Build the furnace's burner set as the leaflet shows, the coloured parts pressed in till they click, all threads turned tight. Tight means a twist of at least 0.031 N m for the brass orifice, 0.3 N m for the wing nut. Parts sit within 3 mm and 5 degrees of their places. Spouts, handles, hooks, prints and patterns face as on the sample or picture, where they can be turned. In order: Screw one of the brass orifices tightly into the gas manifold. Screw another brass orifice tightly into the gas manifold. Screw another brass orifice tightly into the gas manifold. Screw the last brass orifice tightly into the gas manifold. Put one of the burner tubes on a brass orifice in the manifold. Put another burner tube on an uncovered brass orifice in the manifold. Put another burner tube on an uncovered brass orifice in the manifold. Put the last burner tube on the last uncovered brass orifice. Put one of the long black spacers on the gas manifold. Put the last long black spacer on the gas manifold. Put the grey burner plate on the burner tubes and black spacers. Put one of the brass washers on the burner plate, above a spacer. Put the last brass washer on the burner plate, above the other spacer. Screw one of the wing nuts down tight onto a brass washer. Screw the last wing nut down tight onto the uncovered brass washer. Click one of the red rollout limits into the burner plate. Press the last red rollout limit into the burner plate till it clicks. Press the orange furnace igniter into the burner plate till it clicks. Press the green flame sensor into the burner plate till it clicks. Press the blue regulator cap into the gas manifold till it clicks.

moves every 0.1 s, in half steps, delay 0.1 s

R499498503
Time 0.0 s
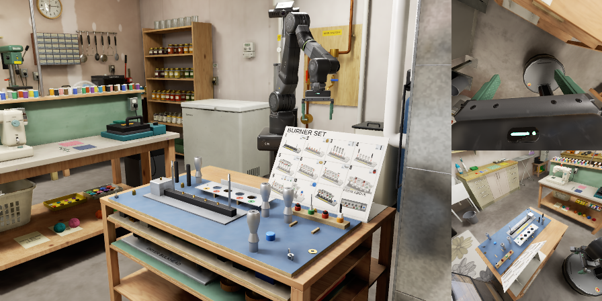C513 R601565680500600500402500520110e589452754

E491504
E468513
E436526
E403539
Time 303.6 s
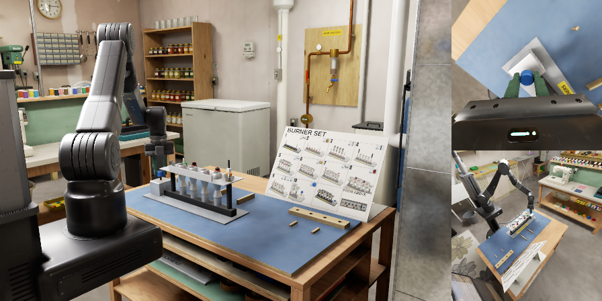C513 R431607611500600500597500525027e416481550

hold
hold
R500498497
R501498496
R502498494
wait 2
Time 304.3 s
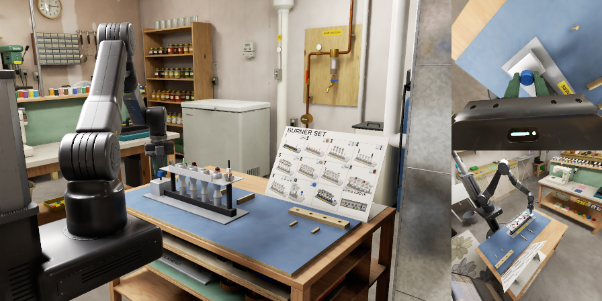C513 R432607611500600500597500525027e416481549

hold
R498504499
R497510500
R497512500
R500510497
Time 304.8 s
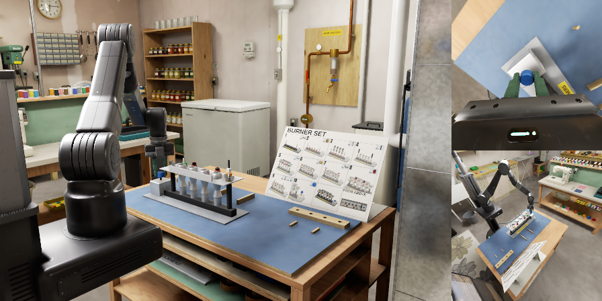C513 R431609611500600500597500525027e416482551

hold
R500504497
hold
hold
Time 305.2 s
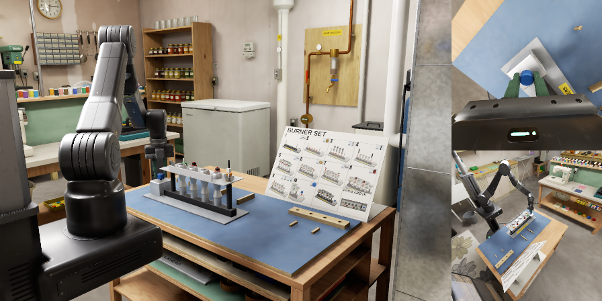C513 R431610611500600500597500524027e416482551

R500504497500500500490
R500512497
R500518497
R501518498
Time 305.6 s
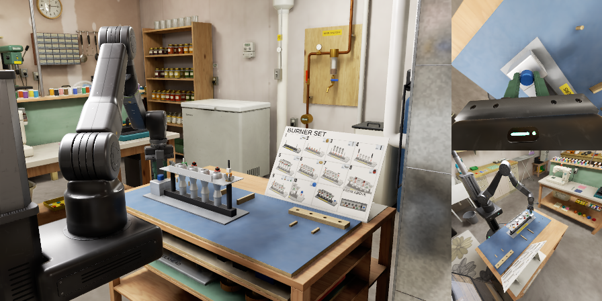C513 R431612611500600500597500525027e416483552

R500524497
R500528497
R500530497
hold
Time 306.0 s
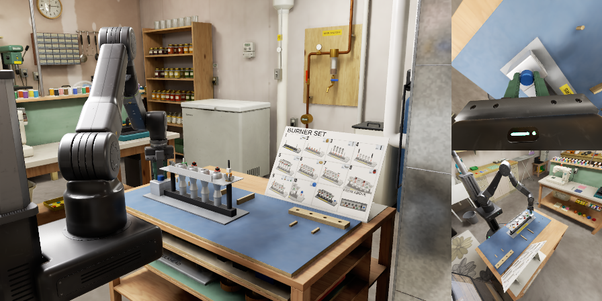C513 R431612611500600500597500525027e416484552

R500522497
R500516497
R500510497
R500506497
R500504497
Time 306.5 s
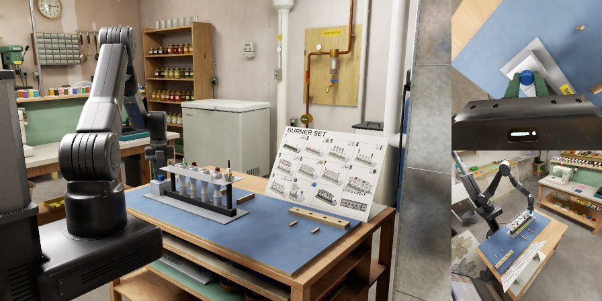C513 R431612611500600500597500525027e416483552

hold
hold
R500504497500500500511
hold
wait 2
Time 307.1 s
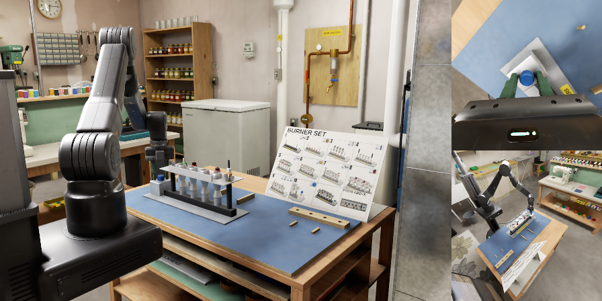C513 R431613611500600500597500525038e416484552

R501488498
R501468498
R501442496500506500500
R505418491500518500500
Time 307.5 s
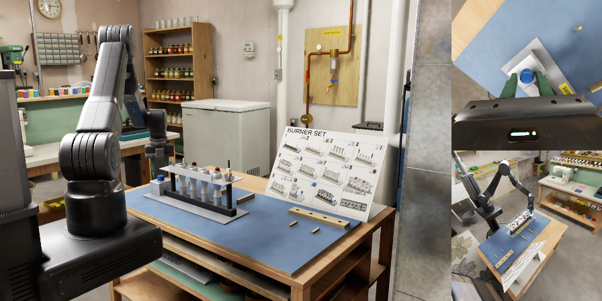C513 R431606611500600500597500523038e416480549

R510404488500532500500
R516398485500544500500
R517396483500554500500
R520396480500562500500
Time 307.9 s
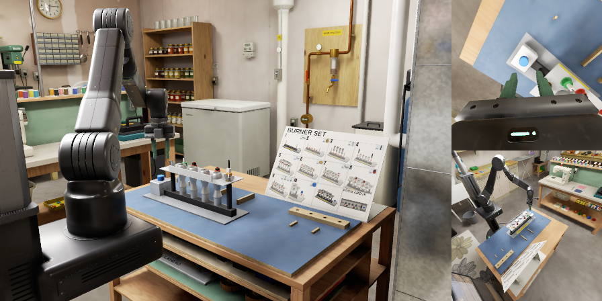C513 R434584608500600500600500491038e418469537

R522398477500566500500
R524400476500572500500
R522404477500572500500
R523414480500568500500
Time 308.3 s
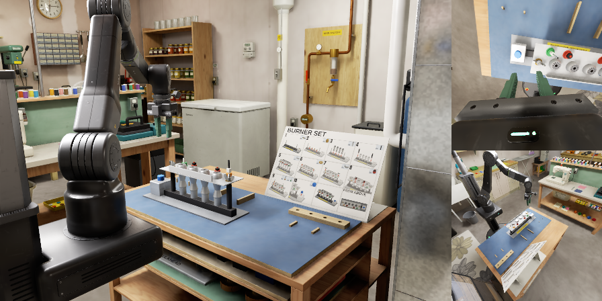C513 R439563604500600501582500442038e420460524

R518432482498558499500
R513454485500542500500
R508474491500524500500
hold
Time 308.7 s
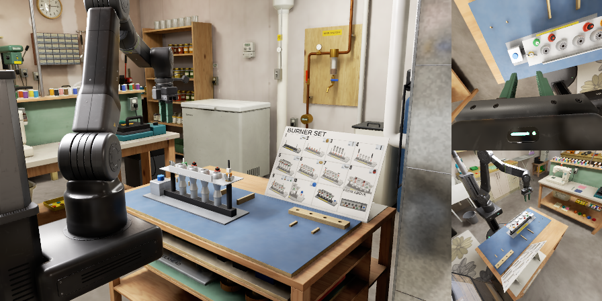C513 R442552601500600500558500419038e421457518

R501498498
hold
hold
hold
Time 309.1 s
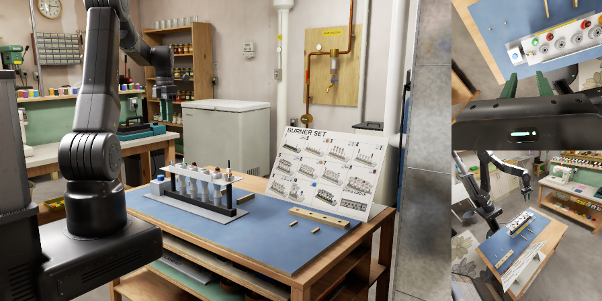C513 R443552601500600500558500419038e421457518

hold
hold
hold
hold
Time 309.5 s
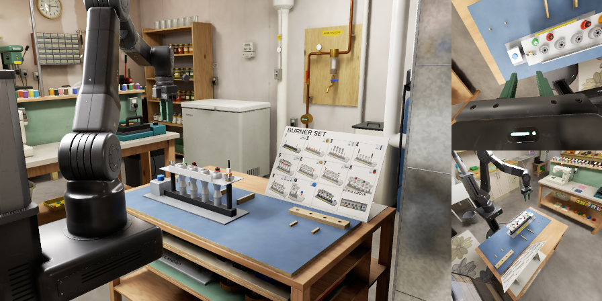C513 R442552601500600500558500419038e421457518

hold
hold
hold
hold
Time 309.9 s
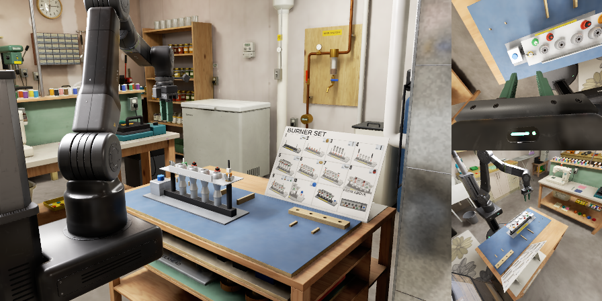C513 R442552601500600500558500419038e421457518

done
